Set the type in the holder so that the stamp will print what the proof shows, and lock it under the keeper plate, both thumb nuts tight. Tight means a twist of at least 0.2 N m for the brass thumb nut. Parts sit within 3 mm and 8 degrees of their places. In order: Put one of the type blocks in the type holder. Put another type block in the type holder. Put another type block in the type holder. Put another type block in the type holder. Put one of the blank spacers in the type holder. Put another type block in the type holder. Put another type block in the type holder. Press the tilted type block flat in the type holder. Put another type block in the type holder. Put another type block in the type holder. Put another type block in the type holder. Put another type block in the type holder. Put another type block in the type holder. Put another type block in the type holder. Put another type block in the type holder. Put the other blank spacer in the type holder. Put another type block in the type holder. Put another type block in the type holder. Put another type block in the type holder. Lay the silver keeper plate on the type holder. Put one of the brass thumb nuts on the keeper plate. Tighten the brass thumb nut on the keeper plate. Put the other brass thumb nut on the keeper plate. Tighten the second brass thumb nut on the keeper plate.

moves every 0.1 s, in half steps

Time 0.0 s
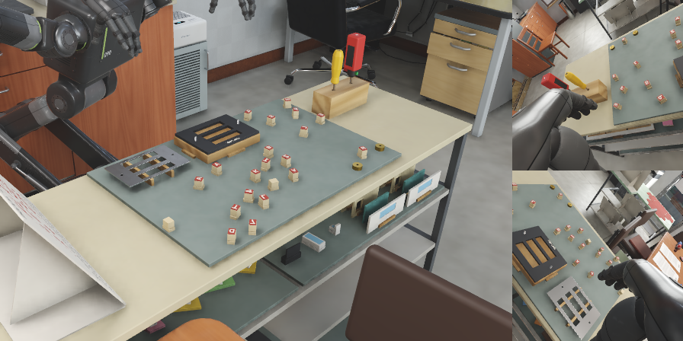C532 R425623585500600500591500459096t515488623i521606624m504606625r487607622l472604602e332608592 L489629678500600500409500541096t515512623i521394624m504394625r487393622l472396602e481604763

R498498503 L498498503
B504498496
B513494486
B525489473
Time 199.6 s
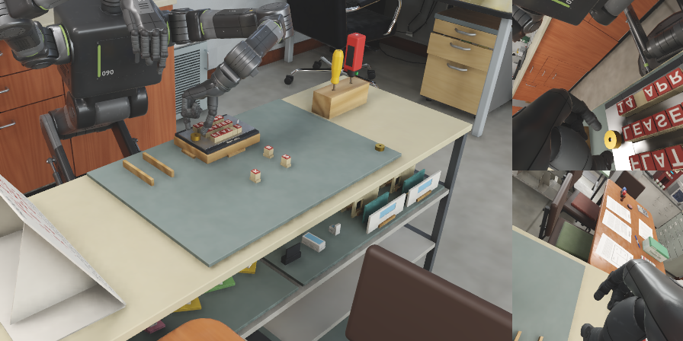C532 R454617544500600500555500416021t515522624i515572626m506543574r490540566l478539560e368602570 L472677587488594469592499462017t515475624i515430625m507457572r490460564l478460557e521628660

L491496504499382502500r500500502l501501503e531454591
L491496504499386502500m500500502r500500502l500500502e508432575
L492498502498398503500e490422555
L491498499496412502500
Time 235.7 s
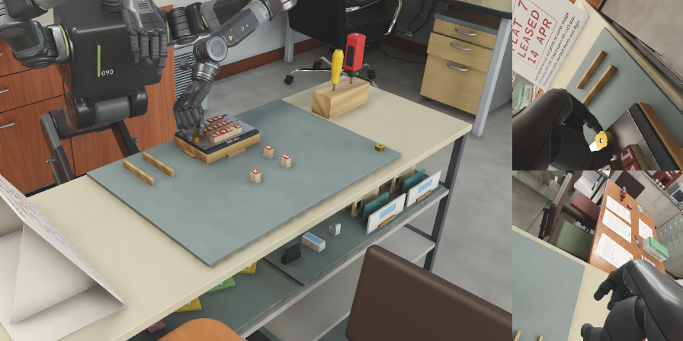C532 R454617544500600500555500416021t515522624i515572626m506543574r490540566l478539560e368602570 L471682587524594475573499569009t516471624i515436625m506456563r490459557l478458552e522613675

L503498502502564501500e539598505
L505498503500566500500m500499500r499498499e533608496
L505498503500574500500e518612478
L506498501500588500500e503614460
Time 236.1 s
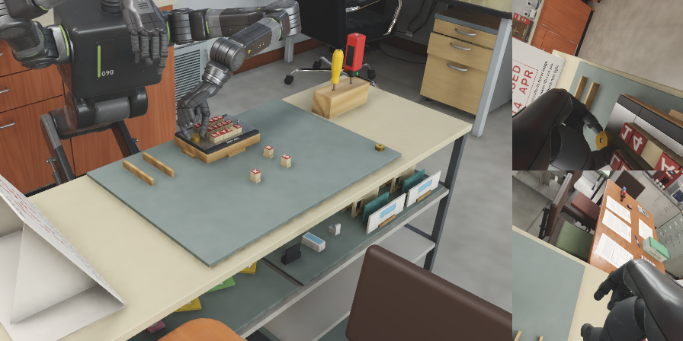C532 R454617544500600500555500416021t515522624i515572626m506543574r490540566l478539560e368602570 L471682587511594467596499529010t516471624i515436625m507455563r490457556l478458551e528633674

L506498501501602503500
L507498500502612501500
L505498499502618501500
L504498498502618501500e439500397
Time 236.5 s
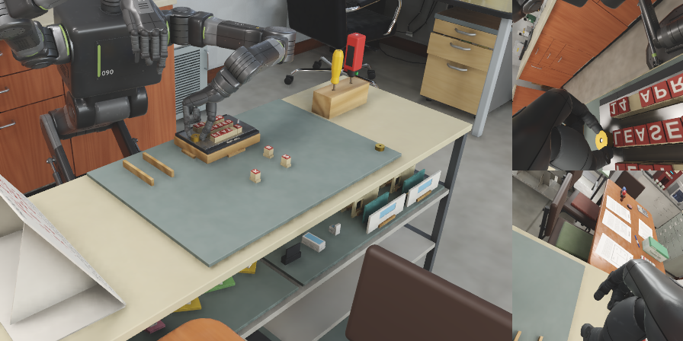C532 R454617544500600500555500416021t515522624i515572626m506543574r490540566l478539560e368602570 L472682588485594469590499456010t517470624i515436625m507455563r490457556l478458551e524646660

L502498497502618501500t499482494i504521493
L500500496501618498500e417478398
L499498495501600498500t496482494e423462418
L497498498502560497500
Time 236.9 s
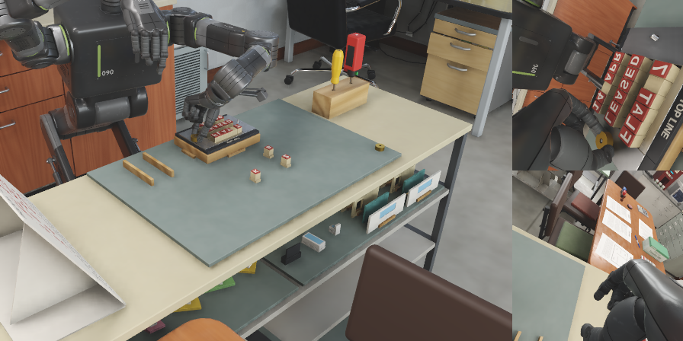C532 R454617544500600500555500416021t515522624i515572626m506543574r490540566l478539560e368602570 L472682587467594488533500406009t519469624i516436625m507455563r490457556l478458551e510641642

hold
hold
hold
Lt496486495i502517494
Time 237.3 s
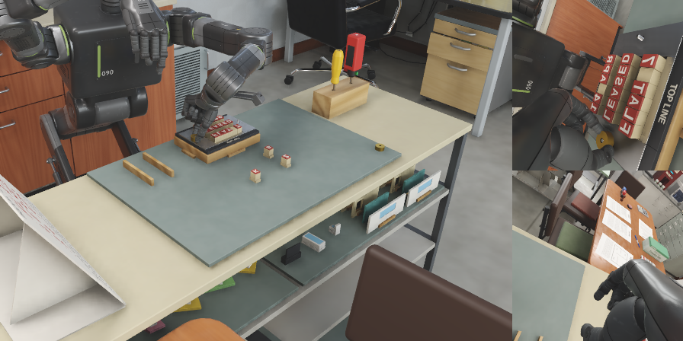C532 R454617544500600500555500416021t515522624i515572626m506543574r490540566l478539560e368602570 L472682587467594492525500403009t519470624i516436625m507455563r490457556l478458551e508640639

Lt498494498i501507498
L498496503500500500500t500501500i500499500
L498492503500498500500t500501500
L499480502500492500500t499501500i500498500
L498470503500480500500t499501500i500498500
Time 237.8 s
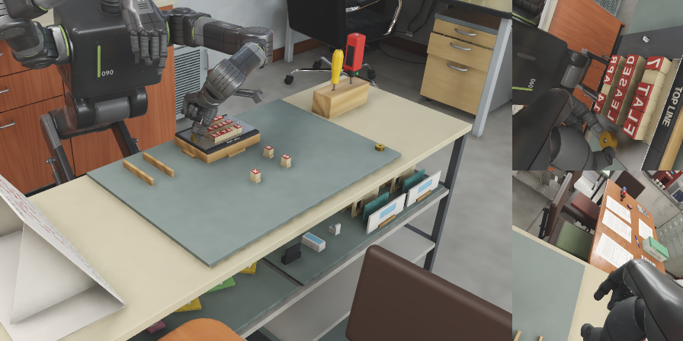C532 R454617544500600500555500416021t515522624i515572626m506543574r490540566l478539560e368602570 L472680587467594490528500404012t519472624i516434625m507455563r490457556l478458551e508639640

L497474505502444497500t499503500i500496500m500500501r500501501l500500501e531486533
L496486507504406493500t498504500i500496500m500501505r500502504l501502503e556488562
L496492507507384493500m500500506r500501503l501503505e564488579
L494496506509380494500t497502500i499499500m500500506r500502506l500501503e560488586
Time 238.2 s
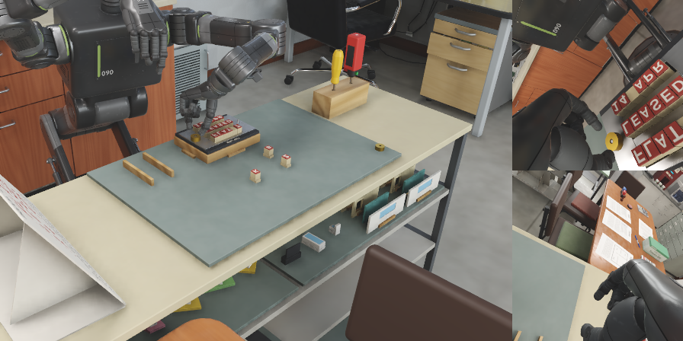C532 R454617544500600500555500416021t515522624i515572626m506543574r490540566l478539560e368602570 L471677587483596478580500440018t517475624i516430626m507455568r490458559l478460555e517636651

L493496503509378496500m500500506r500501504l501502503e551480585
L493496500508380498500m500501504r500500504l501501503
L494496499509382501500m500501503r500499503e530462574
L496496500508386502500r500500502l500500502
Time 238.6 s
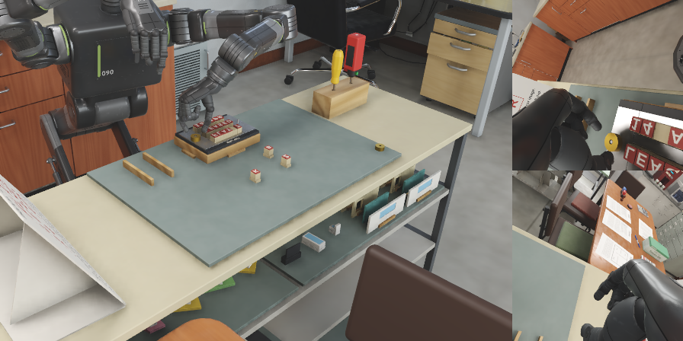C532 R454617544500600500555500416021t515522624i515572626m506543574r490540566l478539560e368602570 L471677587504598480598500518018t515476624i515430626m507457573r490459564l479461558e525630667

L497498498507396504500m500500501r500500502e502438546
L497496498505406503500r500501501l500500501e486420531
L497496498504412505500
L498496499504416505500e462408509
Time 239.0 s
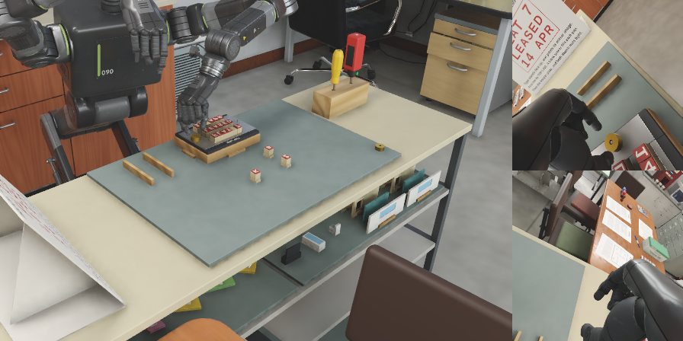C532 R454617544500600500555500416021t515522624i515572626m506543574r490540566l478539560e368601570 L471677587512599489568500574018t515476624i515430626m507457574r490460566l478461559e523616674

L498500499503418507500
L500498500503420507500e454432491
L497498501501420505500e476476481
L500498500501416505500e498518468
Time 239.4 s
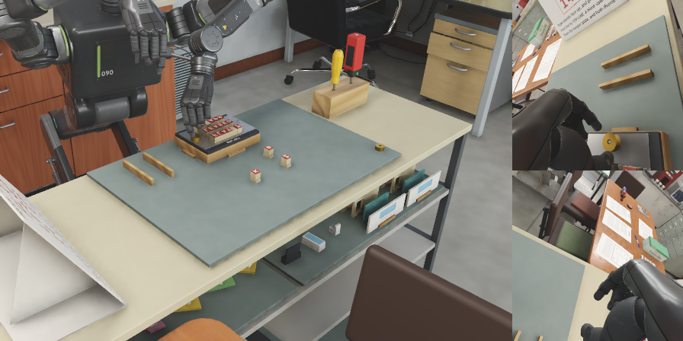C532 R454617544500600500555500416021t515522624i515572626m506543574r490540566l478539560e369602570 L471678587511599498518500598018t515476624i515430626m507457574r490460566l478461559e516603673

L501496498500410507500e495522457
L503496499499398509500
L500496500497386510500
L499498502495380509500e431470430
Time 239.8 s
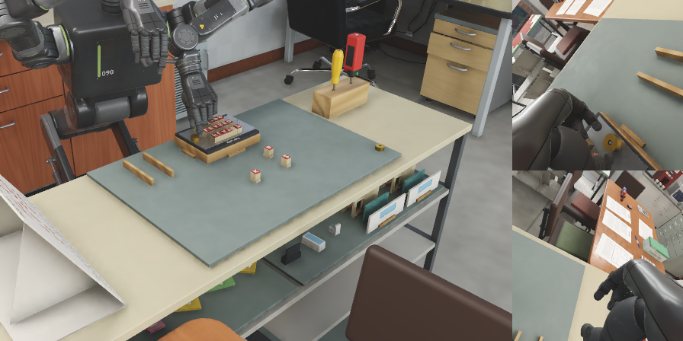C532 R454617544500600500555500416021t515522624i515572626m506543574r490540566l478539560e369602570 L472677587504600502448500586018t515476624i515430626m507457574r490460566l478461559e511603663

L501498503494378506500
L500502504495376504500e421484426
L498508503496384502500
L498516503497410501500
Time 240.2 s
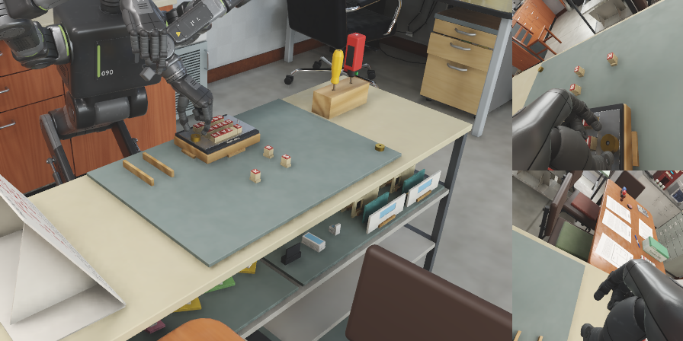C532 R454618544500600500555500416021t515522624i515572626m506543574r490540566l478539560e369602570 L472678587500600500402500522018t515476624i515430626m507457574r490460566l478461559e497600649

L498520503500440500500
L500520504502470501500
L500516504
hold
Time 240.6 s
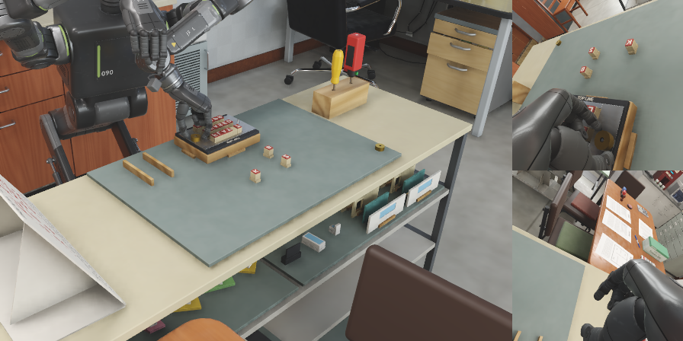C532 R454617544500600500555500416021t515522624i515572626m506543574r490540566l478539560e368602570 L471682587500600500400500502018t515476624i515430626m507457574r490460566l478461559e493603643

hold
hold
L501500503500502500500t500497500i500504500
L501498503t500496500i500505500
L501498503500502500500i500506500e497496501
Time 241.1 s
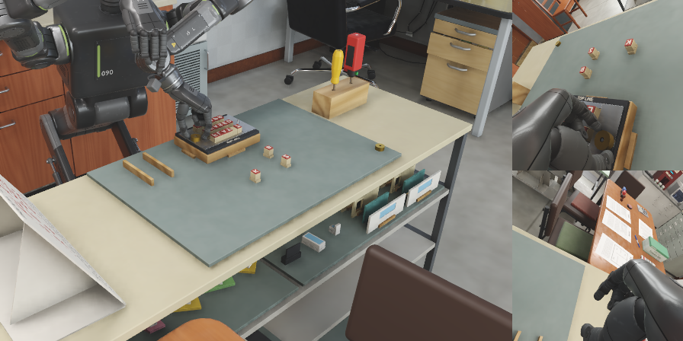C532 R454617544500600500555500416021t515522624i515572626m506543574r490540566l478539560e368602570 L472682587500600500400500503015t515474624i515432626m507457574r490460566l478461559e493603643

L501498503500502500500t500496500i501506500
Lt500501500i501506500
L499500502500504500500t500494499i501508498
Lt502480494i503521492m500500498r500500498l501499498
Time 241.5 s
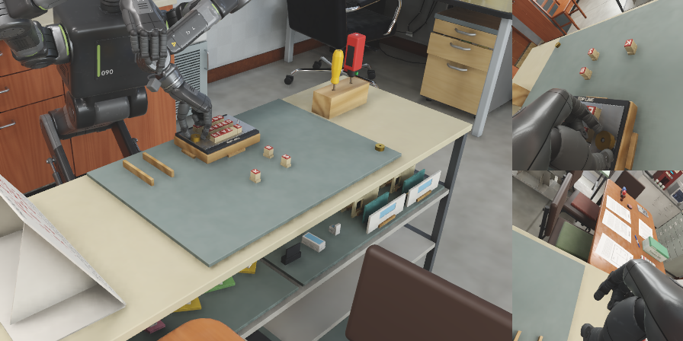C532 R454617544500600500555500416021t515522624i515572626m506543574r490540566l478539560e368602570 L472682587501600500400500505012t515473624i515436626m507456574r490460566l478461559e493602643

L499500502499504502500t504468487i506531485m500500497r500500497
L499498502499504502500t504466485i507533483m500500497l501499497
L498498499500504500500t504465485i507534483m500500497r500500497
Lt504467486m500500497r500500497l500500498
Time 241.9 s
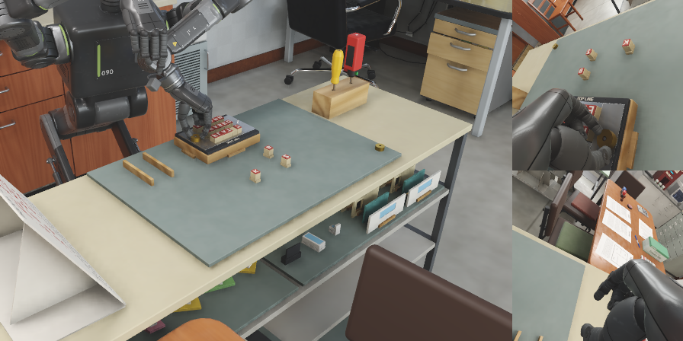C532 R454617544500600500555500416021t515522624i515572626m506543574r490540566l478539560e368602570 L472682588500600500400500507007t515469623i515439625m507456570r490460562l479460556e493602644

Lm500500497l500500498
Lm500500497r500500497l500500498
hold
Lm500500497r500499497l500499498
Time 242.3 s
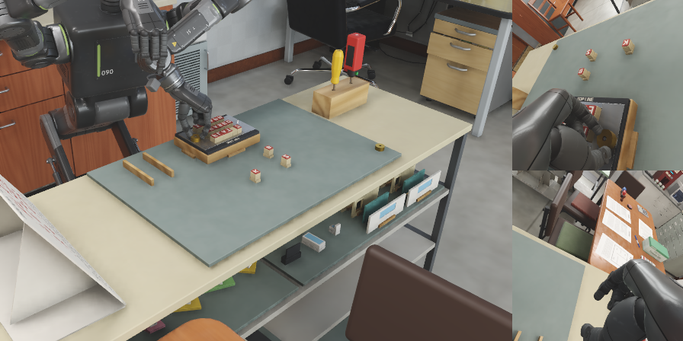C532 R454617544500600500555500416021t515522624i515572626m506543574r490540566l478539560e368602570 L472682588500600501400500508007t514469624i515439625m507456567r490460559l479460554e493602644

L498498499497510501500
L498498499497526501500t505467485m500500497l500499498
L498498499499538502500
L498496496500544500500m500499498r500499499l500499499
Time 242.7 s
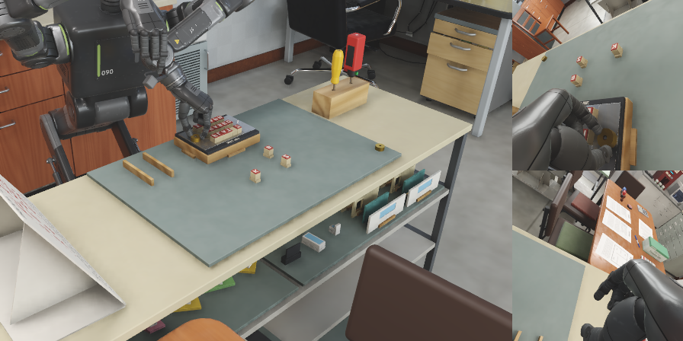C532 R454617544500600500555500416021t515522624i515572626m506543574r490540566l478539560e368602570 L472682588500600500403500525006t517469624i515438625m507456563r490459557l478459552e496602646

L498498496500544500500
L496498495497546501500e524496526
L496498495497546501500r500499499
L496498495497546501500
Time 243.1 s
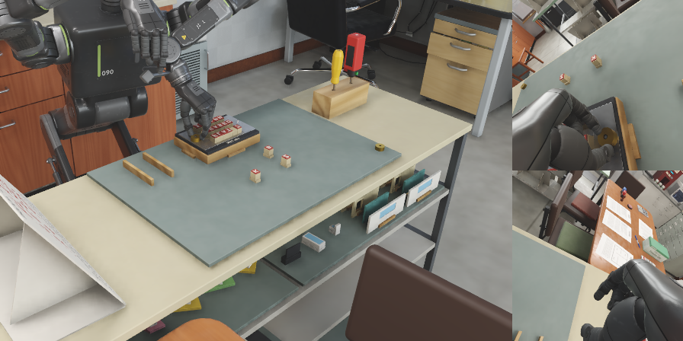C532 R454617545500600500555500416021t515522624i515572626m506543574r490540566l478539560e369602570 L473682588500600500415500552007t519469624i515438625m507455562r490458556l478458551e501601651

L494496494499540502500
L497498501500492500500t499468486
hold
L495498497
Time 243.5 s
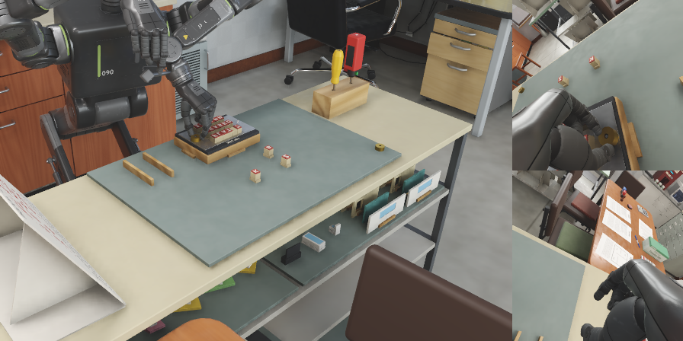C532 R454617544500600500555500416021t515522624i515572626m506543574r490540566l478539560e369602570 L473682588501600501415500552006t519468624i516439625m507455562r490458556l478458551e502602652

hold
hold
L493498493499520502500t498468485
L488496488499536502500e516500517
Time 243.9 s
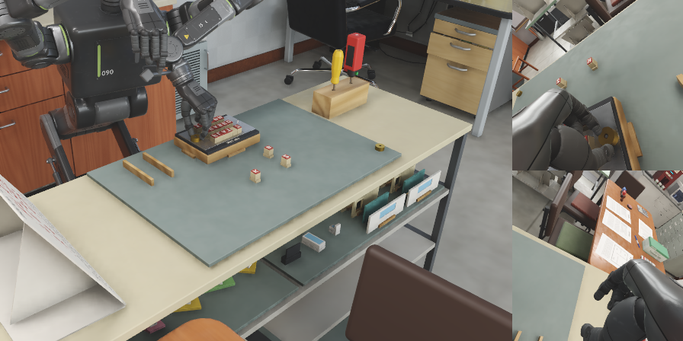C532 R454617544500600500555500416021t515522624i515572626m506543574r490540566l478539560e369602570 L473682588500600501419500558006t519468623i515439625m507455562r490458556l478458551e503602653

L488496488497532501500e513502513
Le505502503
hold
hold
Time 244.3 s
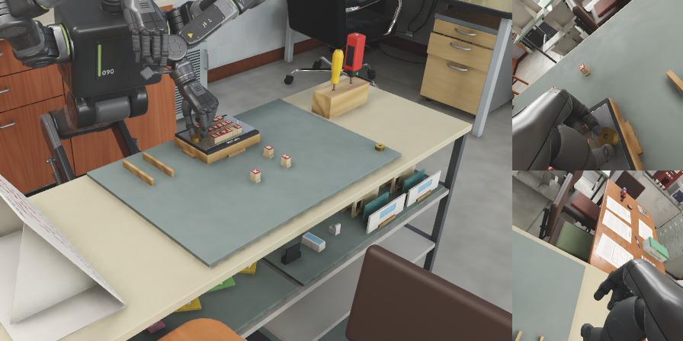C532 R454617545500600500555500416021t515522624i515572626m506543574r490540566l478539560e369602570 L473682588501600500424500565006t519469624i515439625m507455562r490458556l478458551e505602655

hold
L496498500500500500500t497468485
hold
L497498498
L495498497
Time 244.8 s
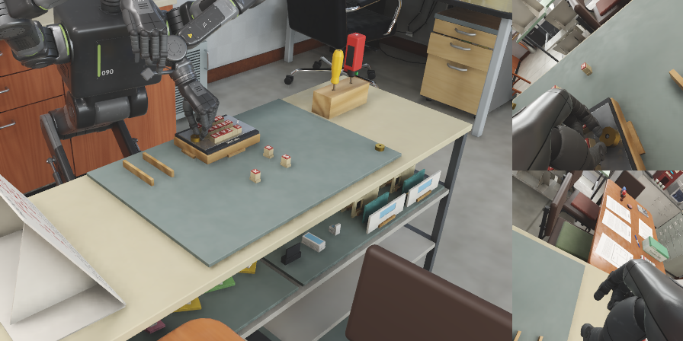C532 R454618544500600500554500416021t515522624i515572626m506543574r490540566l478539560e368602570 L474683588502600501423501564000t510453617i516445623m507455562r490458556l478458551e505602655

Lt508484493i506528485
Lt508488495
hold
Lt507488493i506528484r499499500
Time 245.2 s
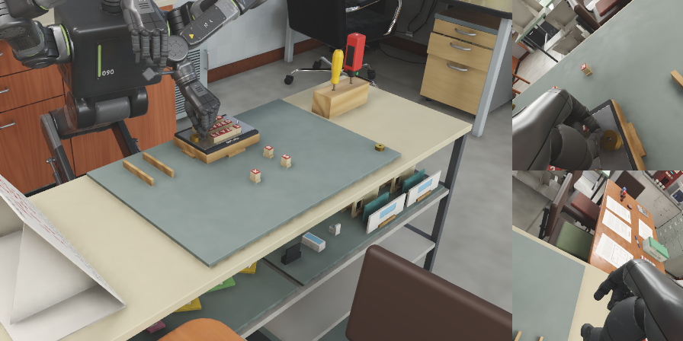C532 R454617544500600500555500416021t515522624i515572626m506543574r490540566l478539560e368602570 L474683588501600501423501564000t510449617i517446624m507455562r490458556l478458551e505602655

L483496497t507494496i505522489m499500502r500500501l501501501
L479494492498504503500t505511503i502504498m499500504r500500503l500500503
L477492491t503526506i500486503m500501509r500502508l501503505
L478492494t502530507i500482503m500501505r500502505l500502504
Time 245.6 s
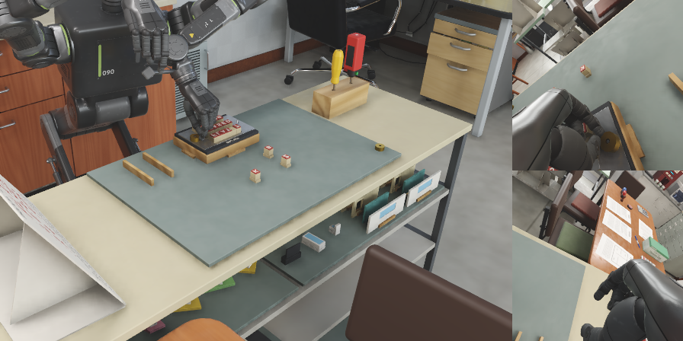C532 R455617545500600500555500416021t515522624i515572626m506543574r490540566l478539560e368602570 L473682587500600500424500565000t507457618i517438625m506456569r490459561l478460555e505602655

L482484496499498502500t504531507i499483502m500500503r500501503l500501503
L489474498500490500500t508524505i499492500m500500502r500500502l500500502
L500472500500488500500t505507502i499499500m500500505
Lt502498501r500500502l501500502
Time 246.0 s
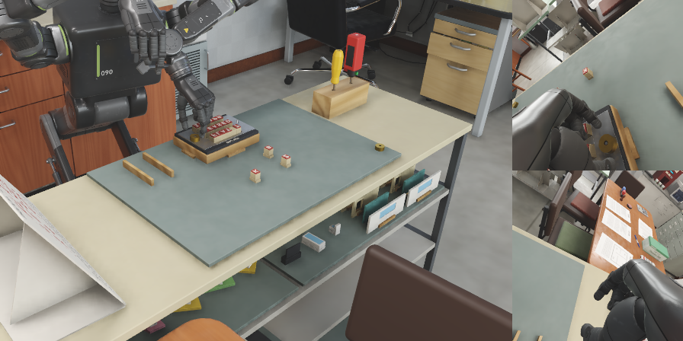C532 R453617544500600500554500416021t515522624i515572626m506543574r490540566l478539560e368602570 L471678586500600500421500561027t515484624i516427626m506456573r490459564l478461558e503601655

Lt500494500i500502500r500500502
Li500502499
Ll500500501
L499496502t500498500
L501494503i499505499m500500499
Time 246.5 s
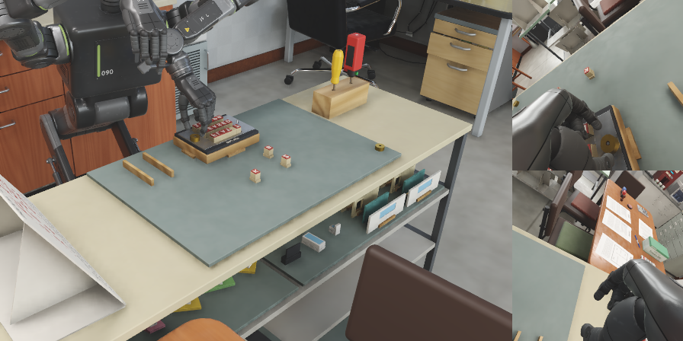C532 R454617544500600500555500416021t515522624i515572626m506543574r490540566l478539560e368602570 L471678587500600500421500561021t515478624i516429626m506456575r490459566l479461559e503601655

L501492503500492500500t500501500i499500500m500501500
L500494504500468500500t500499500i500502500m500501500
L498498503500446500500t501490498i501509498m500500498r500500499l500500499e458492465
L497504501498434499500t500498500i500499500m500499500r500501500l500501500
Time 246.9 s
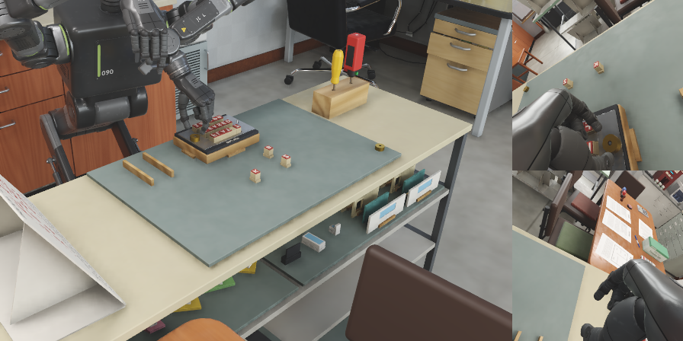C532 R454617544500600500555500416021t515522624i515572626m506543574r490540566l478539560e368602570 L471677587499600500410500544016t515476624i515433625m506457574r490459566l478461559e500600652

L497508501498434499500
L499516502500444500500
R501498503 L501520503502458501500l501500500
L501520503500476500500
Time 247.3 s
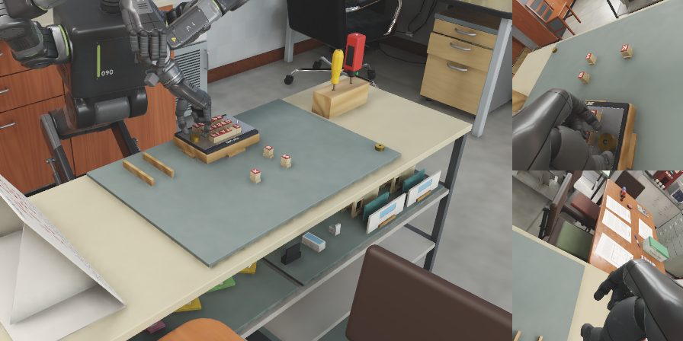C532 R454617544500600500555500416021t515522624i515572626m506543574r490540566l478539560e368602570 L471680587500600499400500506018t515476624i515430625m506456574r490460566l478461559e493602644

L501514503
L501506503
hold
hold
L498498503t500497500i500504500
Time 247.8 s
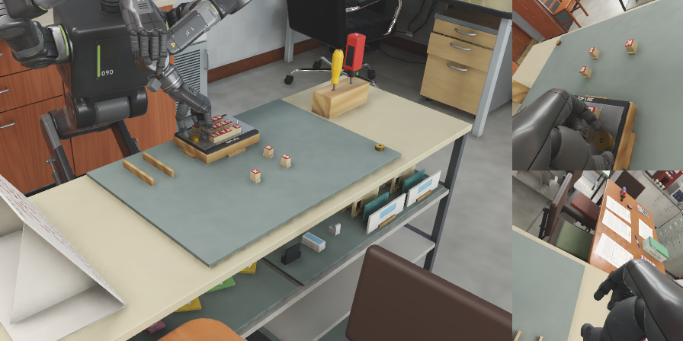C532 R454617544500600500555500416021t515522624i515572626m506543574r490540566l478539560e368602570 L471682587500600499400500502018t515476624i515430625m506456574r490460566l479461559e493603643

L498498503500502500500t500496500i500505500
hold
L499498502500502500500t500497500i500505500
L500498500500502500500t500497500i500505500
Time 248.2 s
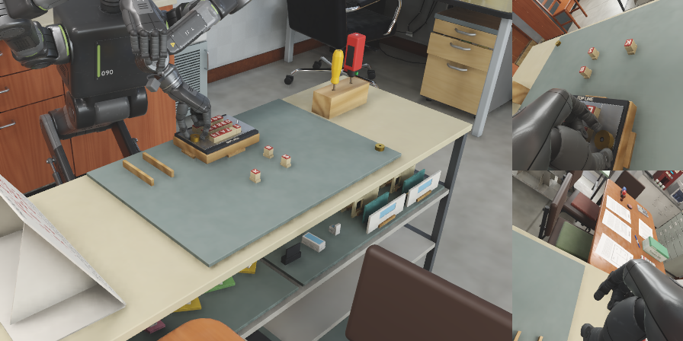C532 R454618544500600500555500416021t515522624i515572626m506543574r490540566l478539560e368602570 L471682587500600499400500503012t515472624i515434626m506456574r490460566l479461559e493603643

L499498502500504500500i500501500
L501498503500504500500t500496499i501507498
L501498503500504500500t502482495i504521493m500501497r500499498l500499498
L501498503500504500500t503470488i506532486m500500497r500500497l500500497
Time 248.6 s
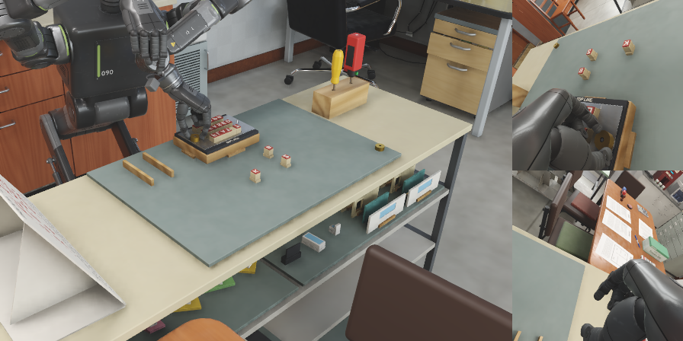C532 R454618544500600500555500416021t515522624i515572626m506543574r490540566l478539560e368602570 L471682587500600500400500506009t515471624i516436625m507456574r490460565l479461559e493603643

L499498502500504500500t504466485i507535483m500500497r500500497
Lt503465485i506535483m500500497r500500497l501500498
Lt503466485m500500497r500500497l501499498
Lm500500497r500500497l501499498
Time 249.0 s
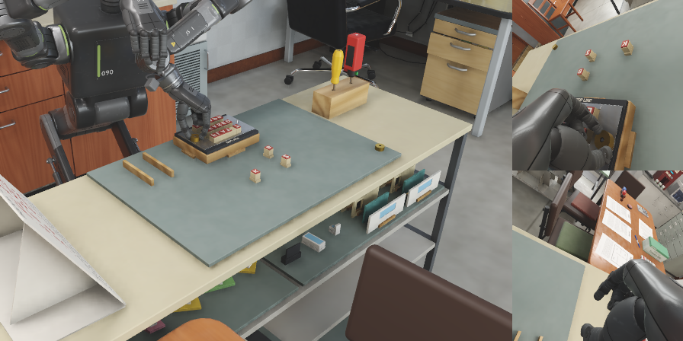C532 R454617544500600500555500416021t515522624i515572626m506543574r490540566l478539560e368602570 L471682587500600500400500507008t516470624i515437625m507456569r490460561l479461556e493603643

Lm500500497r500500497l500500498
Li507535482m500500497l500500498
L499498502500510500500m500500497r500499497l500500498e501494505
L499498502500526500500
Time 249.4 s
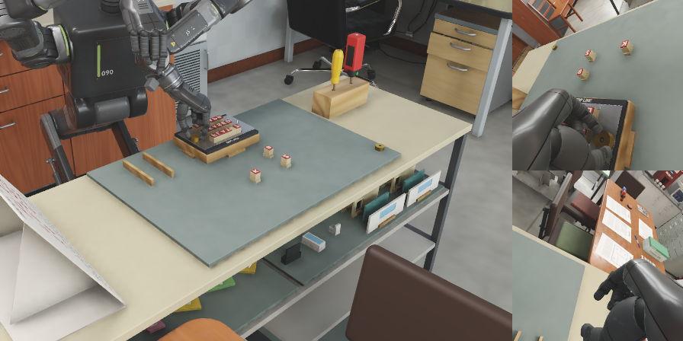C532 R454618544500600500555500416021t515522624i515572626m506543574r490540566l478539560e368602570 L471682587500600500400500509008t516469624i515437625m507456566r490460558l479460553e493602644

L499498502500540500500m500500497l500499499
L500498500499546502500
L500498500499538502500m500499498r499499499l500499499
hold
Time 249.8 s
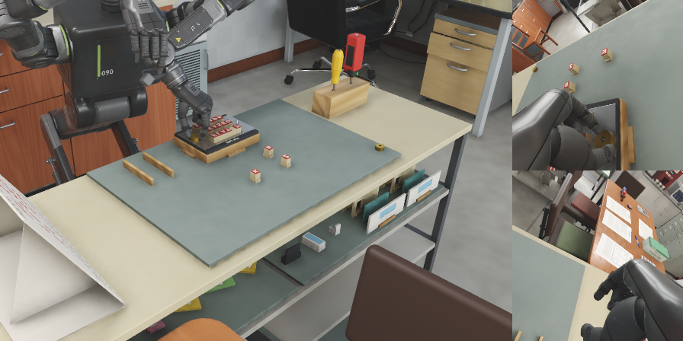C532 R454617544500600500555500416021t515522624i515572626m506543574r490540566l478539560e368602570 L471682588500600500406500535008t521470624i515437625m507456563r490459557l479459552e498602648

Lt496466484r499499499l500499499
hold
Lt494467485r500498499
L498498496500504500500
L498498496500516500500
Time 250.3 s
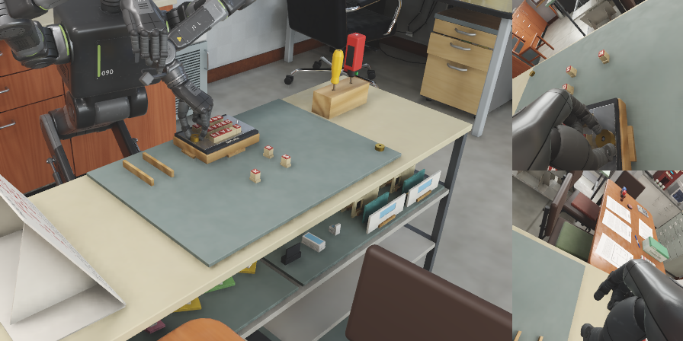C532 R454617544500600500555500416021t515522624i515572626m506543574r490540566l478539560e369602570 L471682588500600500407500538008t522469624i515437625m507455562r490457556l478458551e498602649

L497498498497528501500
L497498498497524501500t493467485i507536482
hold
hold
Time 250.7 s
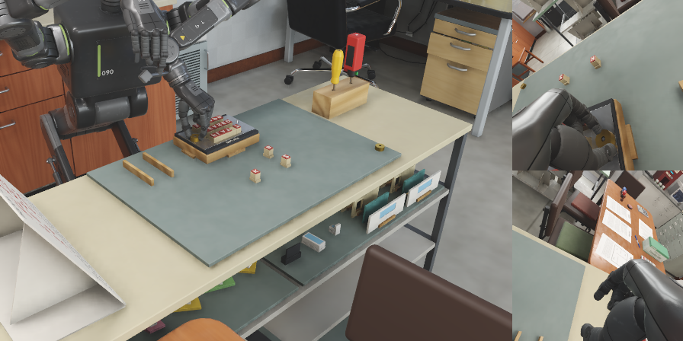C532 R454617544500600500555500416021t515522624i515572626m506543574r490540566l478539560e369602570 L472682588500600500413500549008t522469624i515437626m507455562r490457555l478458551e501602651

Lt492467484i507536481
hold
L497498498500508500500t491467485e501496503
L498498496500516500500e507500507
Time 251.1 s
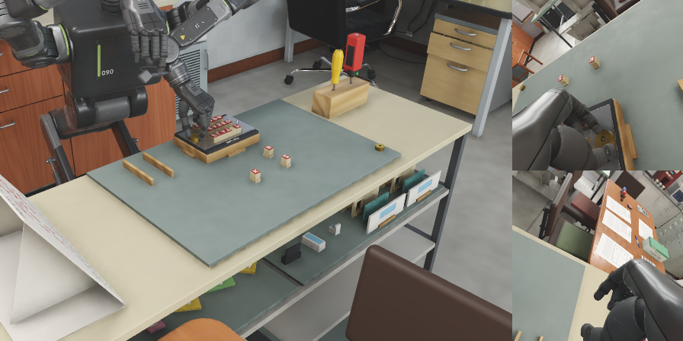C532 R454617544500600500555500416021t515522624i515572626m506543574r490540566l478539560e368602570 L471682587500600500414500551008t521469624i515437626m507455562r490457555l478458551e501602651

L498498496499518502500
L498498499499512502500
hold
hold
L499498502500500500500t492467485i507537481
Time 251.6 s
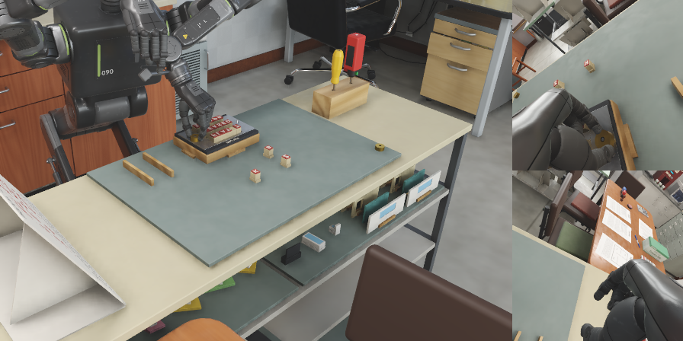C532 R454618544500600500555500416021t515522624i515572626m506543574r490540566l478539560e368602570 L471682587500600500417500556009t519470624i515437626m507455562r490457555l478458551e502602652

hold
hold
hold
L499498502500500500500
Lt491467484
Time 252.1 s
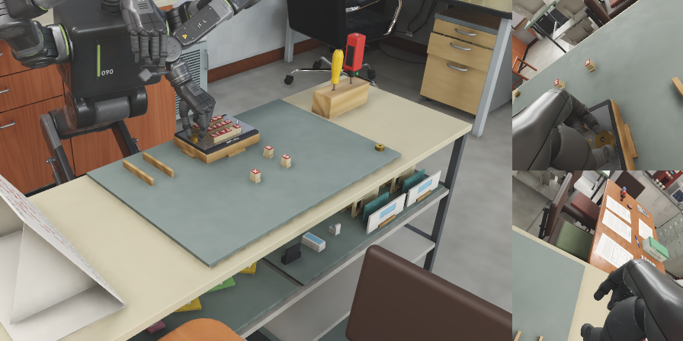C532 R454617544500600500555500416021t515522624i515572626m506543574r490540566l478539560e368602570 L471682587500600500416500555009t519470624i515437626m507455562r490457555l478458551e502602652

hold
hold
Lt495468486i507536482
L499498502500504500500t495484495i503518494
Lt499500500i500499500
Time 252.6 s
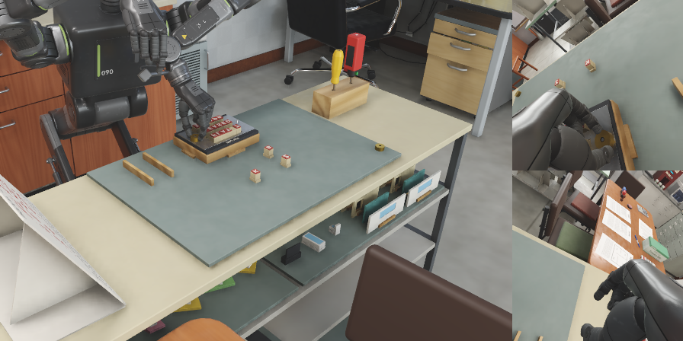C532 R454617544500600500555500416021t515522624i515572626m506543574r490540566l478539560e368602570 L471682587500600500417500555009t518470624i515436626m507455562r490457555l478458551e502602652

L500496500t500501500
L500492500499500502500t500501500i500499500
L499480502500494500500t499502500i500499500
L505466503500490500500t499503500i500498500
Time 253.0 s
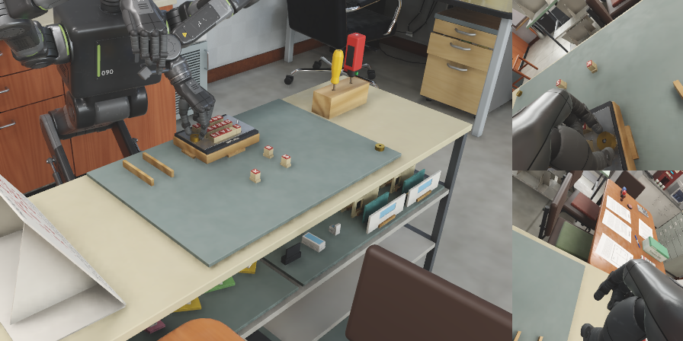C532 R454618544500600500555500416021t515522624i515572626m506543574r490540566l478539560e368602570 L471680587500600500415500553013t518473624i515434626m507455562r490457555l478458551e502601653

L527462505501494498500t498508500i500492500m500500502r500501502l500501501
L560466506504502498500t498508500i500492500m500501507r500502506l501502505
L595478509507510497500m500501508r500502504l500502504e548506555
L622492511508514495500m499501508r500502507l501502504e558516566
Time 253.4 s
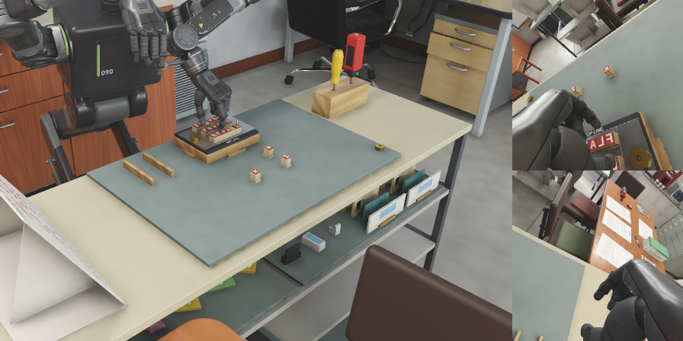C532 R454617544500600500555500416021t515522624i515572626m506543574r490540566l478539560e368602570 L485674588502600503417499556024t516481624i515426626m507456570r490459560l478460555e507600660

L639498514509514494500m499500505l501501504e561524570
L643500515510516492500r500501505l501500504e555530567
L642508514508516491500m500500502r500500502e548534560
L640522513508516491500r500500501e552556553
